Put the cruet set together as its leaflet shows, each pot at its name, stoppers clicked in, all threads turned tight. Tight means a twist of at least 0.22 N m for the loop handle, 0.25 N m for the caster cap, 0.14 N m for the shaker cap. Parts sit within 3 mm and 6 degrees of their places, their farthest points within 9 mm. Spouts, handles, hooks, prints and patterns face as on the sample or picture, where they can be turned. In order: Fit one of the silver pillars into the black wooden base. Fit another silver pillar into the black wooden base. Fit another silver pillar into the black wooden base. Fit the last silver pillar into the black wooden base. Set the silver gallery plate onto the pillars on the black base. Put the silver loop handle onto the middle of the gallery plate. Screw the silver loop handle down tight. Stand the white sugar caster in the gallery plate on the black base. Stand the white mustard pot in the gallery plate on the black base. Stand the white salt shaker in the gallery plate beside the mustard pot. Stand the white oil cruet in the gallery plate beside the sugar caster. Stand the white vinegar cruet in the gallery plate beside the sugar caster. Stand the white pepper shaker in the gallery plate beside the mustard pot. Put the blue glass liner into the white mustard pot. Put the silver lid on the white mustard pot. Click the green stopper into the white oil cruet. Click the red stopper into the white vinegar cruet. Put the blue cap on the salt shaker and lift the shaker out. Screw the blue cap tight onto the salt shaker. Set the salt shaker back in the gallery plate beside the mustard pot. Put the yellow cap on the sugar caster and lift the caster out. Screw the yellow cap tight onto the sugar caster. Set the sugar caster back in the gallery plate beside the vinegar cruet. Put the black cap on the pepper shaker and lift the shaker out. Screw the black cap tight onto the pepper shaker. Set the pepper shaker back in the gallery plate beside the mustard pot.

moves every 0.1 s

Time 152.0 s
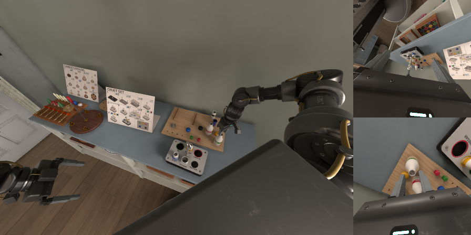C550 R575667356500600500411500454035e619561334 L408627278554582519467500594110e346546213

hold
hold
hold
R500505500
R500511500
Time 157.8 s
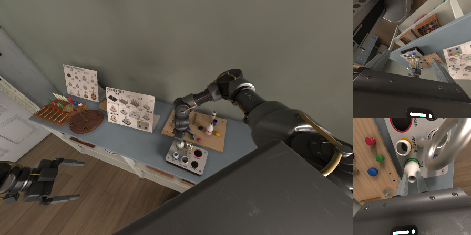C550 R507675346500600501462501408021e557573356 L408627278554582519467500594110e346546213

hold
hold
R500501500500500500515
hold
hold
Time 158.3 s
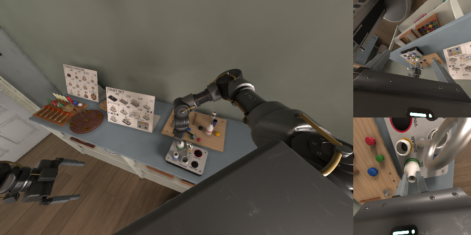C550 R507675346500600501462501408029e557573356 L408627278554582519467500594110e346546213

hold
hold
hold
R501497500
R501491500
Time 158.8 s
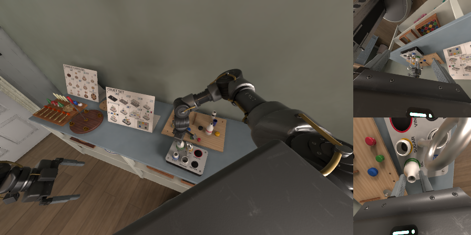C550 R507675346500600501462501408036e557573356 L408627278554582519467500594110e346546213

R501482500
R501475501e505481504
R507473505500503500500e511478504
R517477510500506500500e521482502
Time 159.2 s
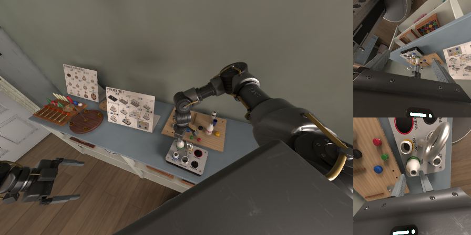C550 R508666347500600501461501408036e559567357 L408627278554582519467500594110e346546213

R530484517499510500500e534487499
R541492524499514500500e545491496
R548497528500517500500e549493493
R551499530500518500500e547492491
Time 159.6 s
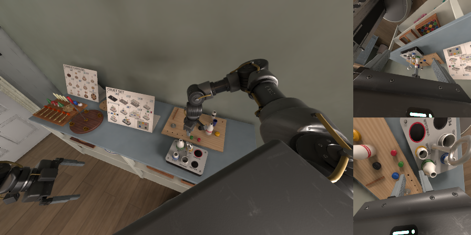C550 R525662356500600500443500418036e575563356 L408627278554582519467500594110e345546212

R551499531500518500500
R550499530500518500500
R550499529500518500500
R550499530500518500500
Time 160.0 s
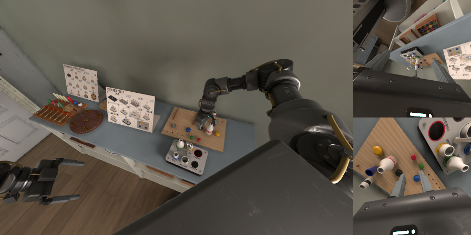C550 R545662368500600500424500435036e592561351 L408627278554582519467500594110e346546213

R546499528500517500500
R540499524501514500500
R533502520501512499500
R524505515500509499500e507499496
